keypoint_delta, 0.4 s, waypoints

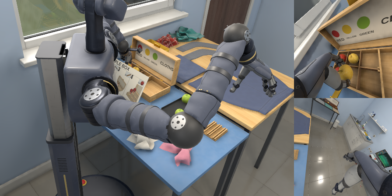R 380 525 777, 0 100 0, 100 0 9, 96, tips 15 -12 123, 21 106 124, 4 106 125, -13 107 122, -28 104 102. L -58 951 1598, 0 100 0, -16 0 -99, 48, tips 15 -15 124, 24 -79 125, 6 -78 125, -10 -43 56, -22 -42 51. Base. Camera 1061, 4 60 80, 100 -7 0

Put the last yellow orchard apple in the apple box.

R500500500 L491531504503501514498500485t501489499i500506500m500506499r500500500l501500500 B500500500
